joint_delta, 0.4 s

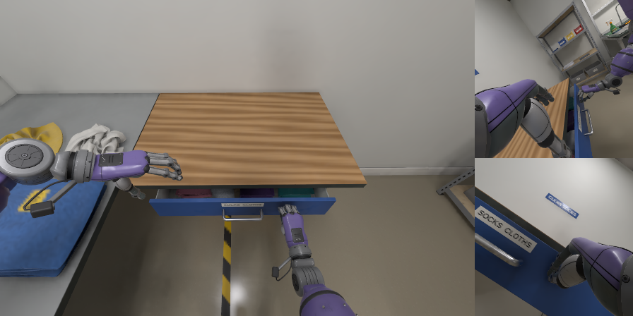R joints 5 5 -8 71 8 35 -3, 428 -160 718, 79 6 -61, 60 5 80, 0, tips 15 46 123, 21 54 125, 4 48 124, -12 51 122. L joints 34 76 -33 117 122 -40 -66, 383 191 971, 12 -35 -93, -31 87 -38, 92, tips 15 7 124, 21 -101 125, 4 -100 125, -13 -101 121. Torso joints 480. Base. Head 0 50. Camera 138 0 1367, 64 0 -77, 0 -100 0

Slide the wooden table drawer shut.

R541485506451500521493501t503518492i499489495m500497498r500501500 L500500500500500500500499t500500500i500500500m500500500r500500500 B500500500 E500499
